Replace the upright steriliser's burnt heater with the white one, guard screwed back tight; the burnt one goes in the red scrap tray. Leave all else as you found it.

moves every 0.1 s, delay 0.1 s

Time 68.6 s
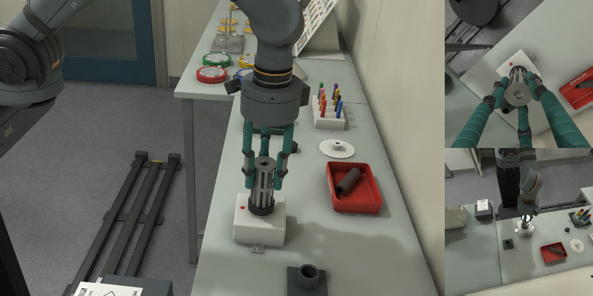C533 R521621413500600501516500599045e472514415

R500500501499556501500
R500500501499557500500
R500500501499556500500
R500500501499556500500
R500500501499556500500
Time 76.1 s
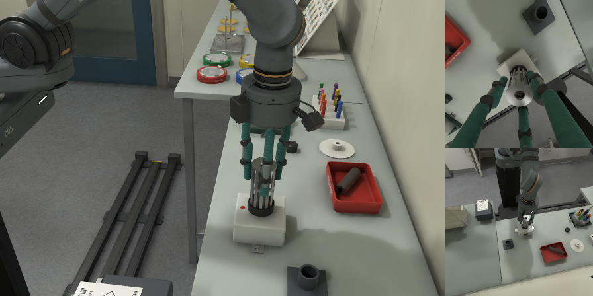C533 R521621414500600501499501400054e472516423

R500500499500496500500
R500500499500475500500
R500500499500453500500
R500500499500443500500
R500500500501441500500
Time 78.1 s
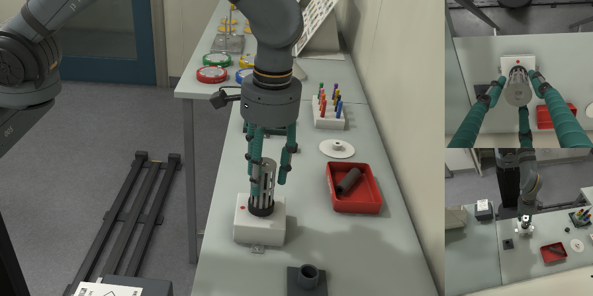C533 R521621414500600501435499576056e472514414

R500500500501446500478
R500500500501466500500
hold
hold
hold
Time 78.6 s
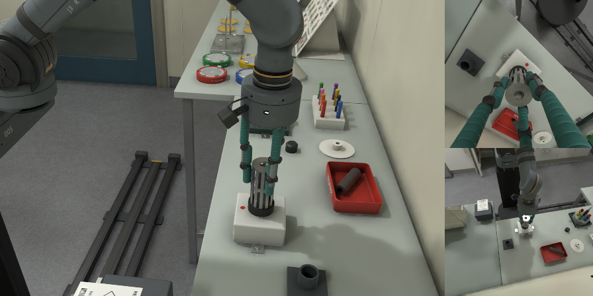C533 R521621413499600501403499522046e472515413

R500500500500500500500
R500500500500504500500
R500500500499525500500
R500500500499547500500
R500500500499557500500
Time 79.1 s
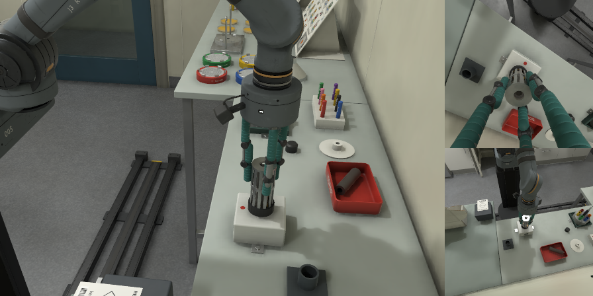C533 R521621413500600501412499547045e472515413

R500500500499559500500
R500500500499559501500
R500500500500560501500
R500500501500559500500
R500500501499558500500
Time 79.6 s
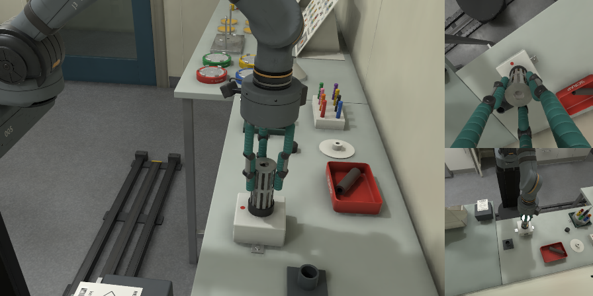C533 R521621413500600501504499600045e472514415

R500500501499559501500
R500500501500559501500
R500500501500559500500
R500500501499559500500
R500500501499559500500
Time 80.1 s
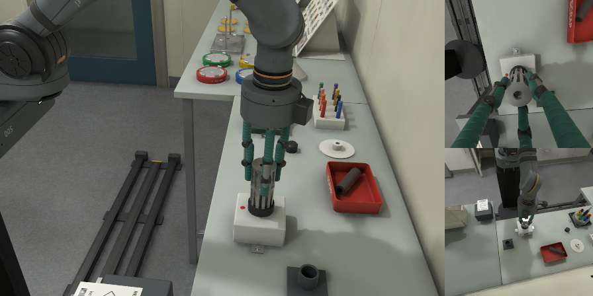C533 R521622413500600501591500540045e473514418

R500500501499560500500
R500500501499559501500
R500500501499559501500
R500500501499558501500
R500500501499559501500
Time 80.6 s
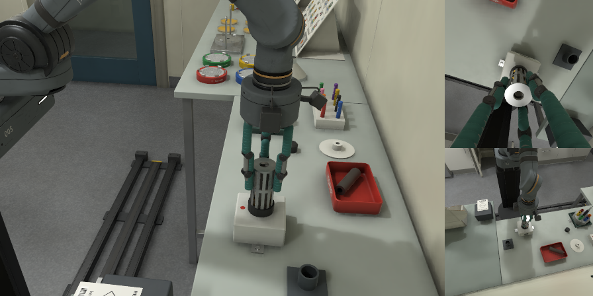C533 R521622413500600501583501444045e472515420

R500500501499559501500
R500500501499554500500
R500500501500534500500
R500500501500512500500
hold
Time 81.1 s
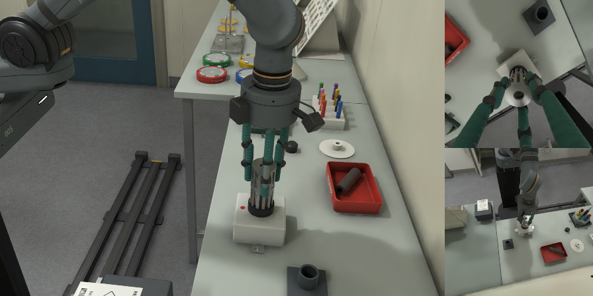C533 R521622413500600501500501400045e472516423

hold
R500500501500500500511
hold
hold
hold
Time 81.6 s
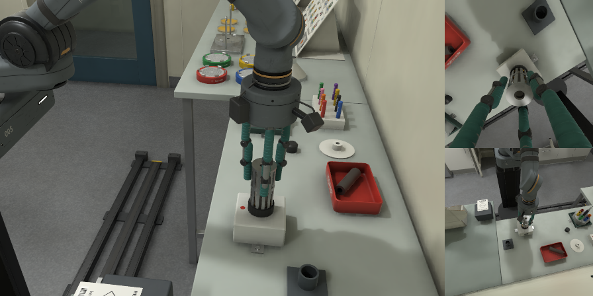C533 R521622414500600501499501400053e472516423

R500500499500495500500
R500500499500475500500
R500500500500453500500
R500500500500442500500
R500500499501442500500
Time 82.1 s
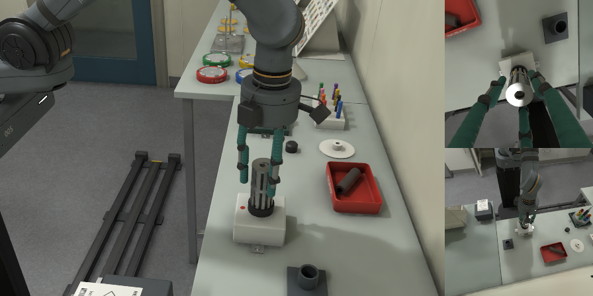C533 R521622414500600500545500411056e472515422

R500500499501441500500
R500500500501441500500
R500500500501442500500
R500500500501441500500
R500500500501441499500
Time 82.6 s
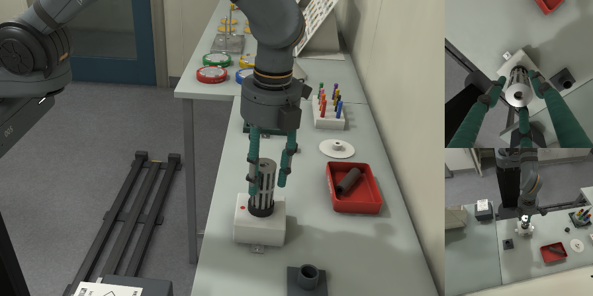C533 R520622413499600500600501503056e473515420

R500500500501442499500
R500500500501441500500
R501500500500441500500
R500500500500441500500
R500500500501441500500
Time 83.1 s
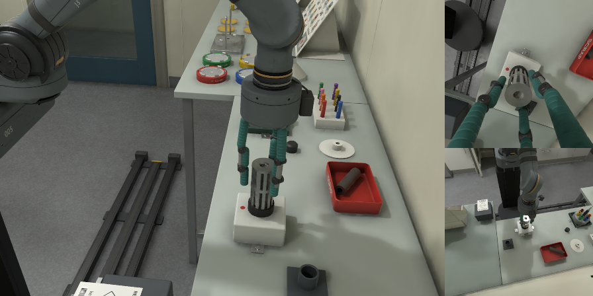C533 R521622413500600500541500591056e473514417

R500500500501441500500
R500500500501441500500
R500500500501441500500
R500500500501442500500
R500500500500442500500
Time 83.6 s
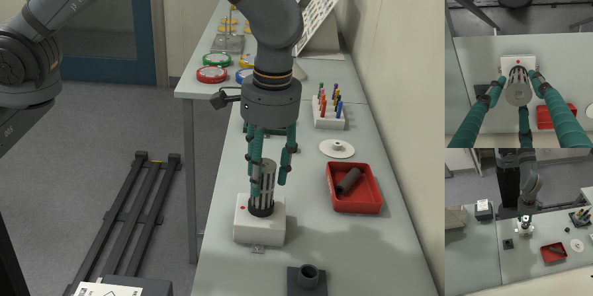C533 R521622413500600501436499576056e472514414

R500500500500445500478
R500500500500466500500
R500500500500488500500
hold
hold
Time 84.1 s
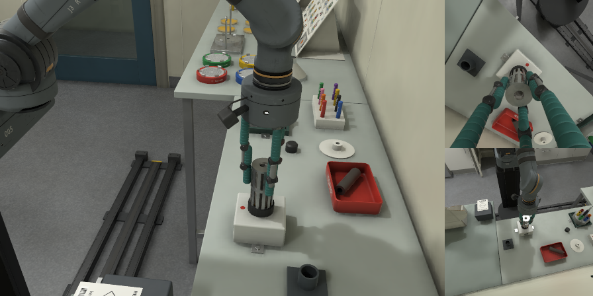C533 R521622413500600500403500522046e472515413

hold
R500500501501504500500
R500500501500525500500
R500500501500547500500
R500500501500557500500
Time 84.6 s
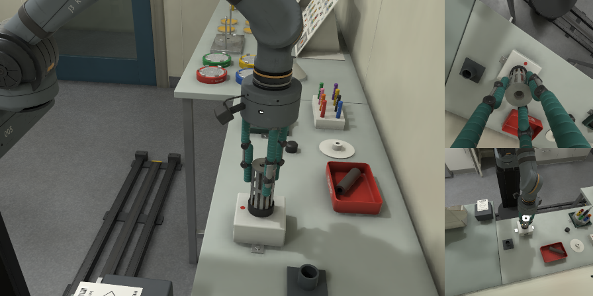C533 R521622413500600500412500547045e472515413

R500500501500559500500
R500500501500559500500
R500500501500559500500
R500500501500559501500
R500500501500558501500
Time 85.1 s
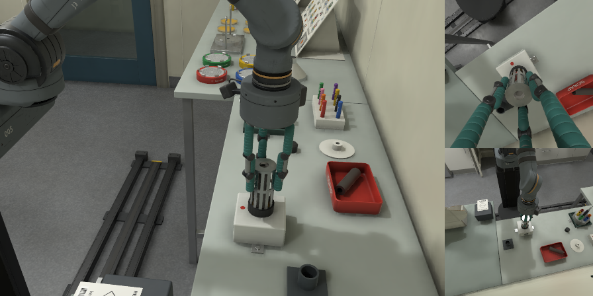C533 R521622413500600501504499600045e472514415

R500500501499559501500
R500500501499560501500
R500500501500559500500
R500500501500559500500
R500500501500559500500
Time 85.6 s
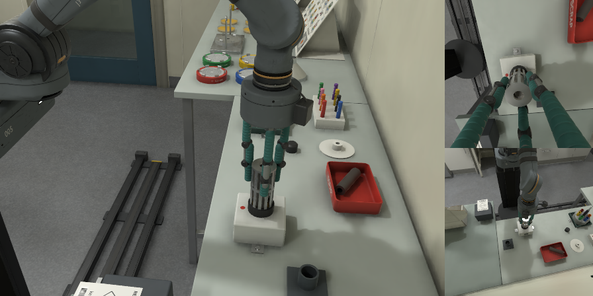C533 R521622413500600501592500540045e473514418

R500500501499559500500
R500500501499559501500
R500500501499559501500
R500500501499560501500
R500500501499559500500e500500502
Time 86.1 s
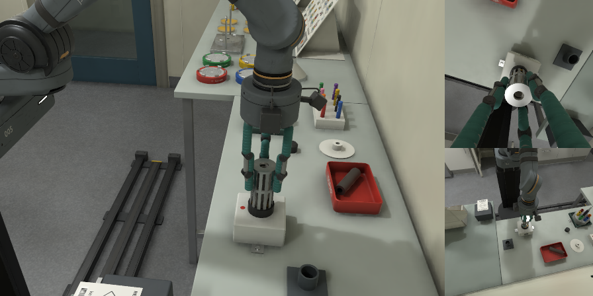C533 R521622413500600501583501444045e473515421

R500500501499559501500
R500500501500555501500
R500500501500534501500
R500500501500515500500
hold
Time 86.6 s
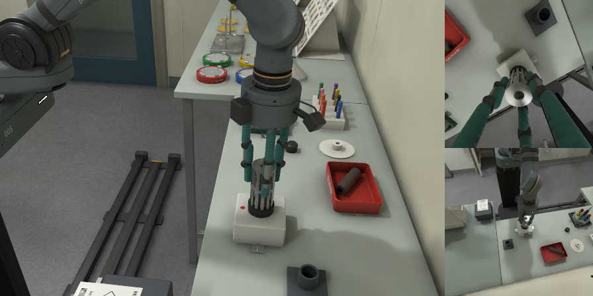C533 R521622413499600500503500400045e473515422

R500500501501503500500
hold
R500500501500502500521
hold
hold
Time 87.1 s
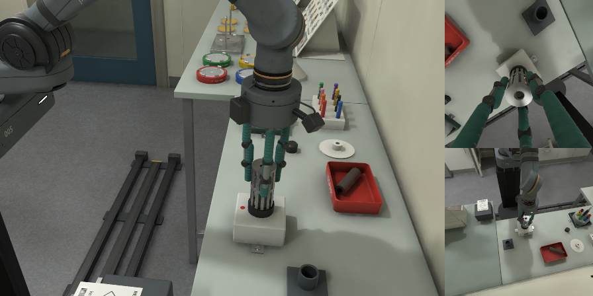C533 R521622414500600500500500400048e473515422

hold
hold
hold
hold
hold
R500487500500496500500
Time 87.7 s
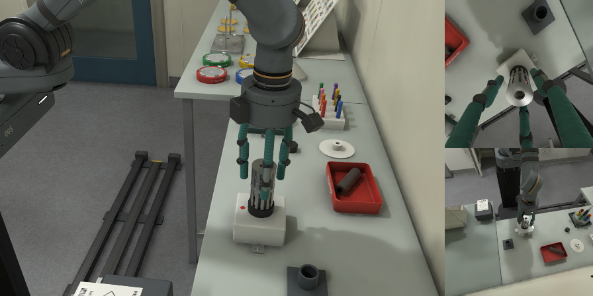C533 R521622414500600500499500400066e473515422

R499472500500491500503
R497458500500487498500
R493451500500484495509
R485454501498482489500
R478462502497482484513
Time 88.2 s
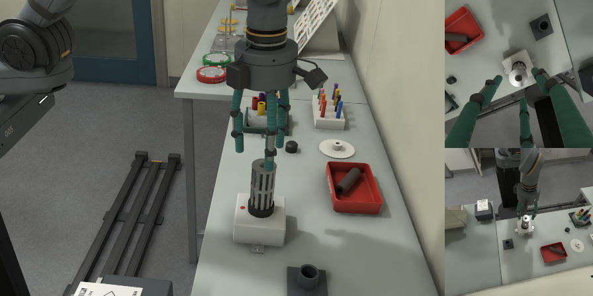C533 R519603413506600500521498402076e464506423

R475470503496484481500
R475476502495486481510
R478483501495489485500
R484488501496492489500
R492494501497495495500
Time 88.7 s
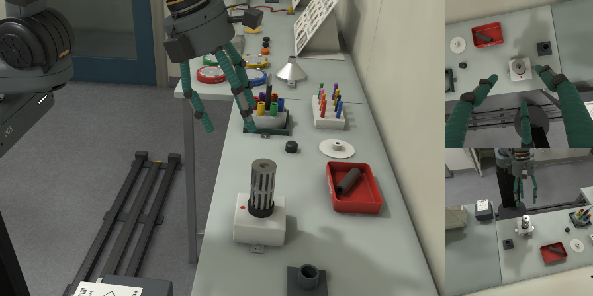C533 R507589415538593497541480411090e430491429

hold
hold
R500501500
hold
hold
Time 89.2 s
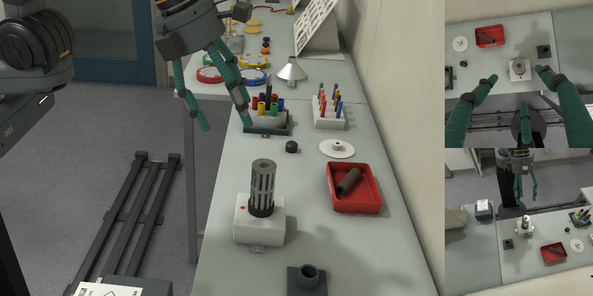C533 R505588415542591496544476414090e425491430

hold
hold
hold
hold
hold
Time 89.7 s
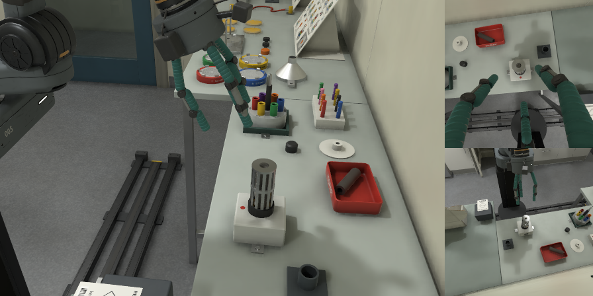C533 R505588415542591496544476414090e425491430

hold
hold
hold
hold
hold
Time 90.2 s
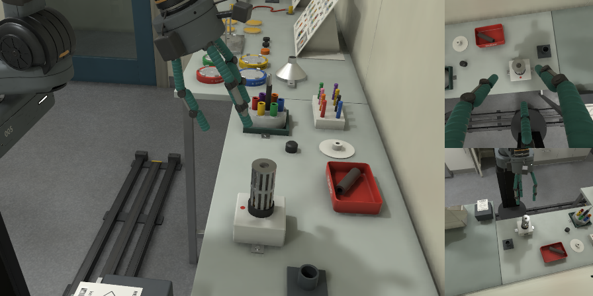C533 R505588415542591496544476414090e425491430

done
